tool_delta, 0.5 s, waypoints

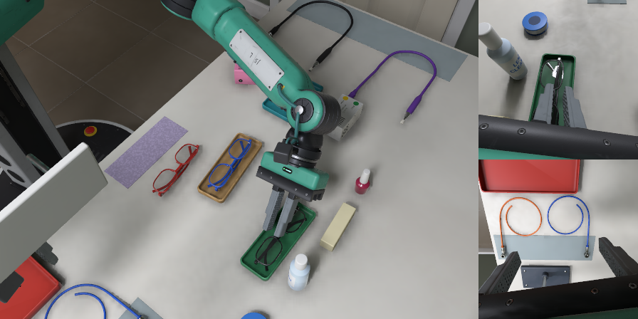R -310 566 185, 0 100 0, 45 0 89, 110. L 33 717 352, -32 69 -65, -77 20 60, 14. Camera 756, -3 82 57, 100 4 0

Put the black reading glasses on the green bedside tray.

R500500500500500500500 L530510443500500500540
